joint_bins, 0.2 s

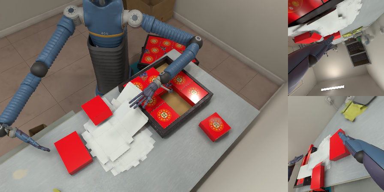R joints 82 20 -32 26 110 -95 22, 972 -247 900, -55 83 -5, 76 48 -44, 31, tips 62 120 84, 27 160 111, 4 172 118, -18 162 112. L joints 56 75 -48 116 136 -5 148, 779 359 1033, 75 -34 57, -25 65 72, 31, tips 62 -120 84, 27 -160 111, 4 -172 117, -18 -163 112. Torso joints 224. Camera 1461 357 2063, -56 0 -83, -5 100 3

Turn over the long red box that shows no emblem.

128 128 128 128 128 128 128 68 128 128 128 128 128 128 128 128 128 128 128 128 162 122 90 126 113 134 139 69 128 128 128 128 128 128 128 128 128 128 128 128 128
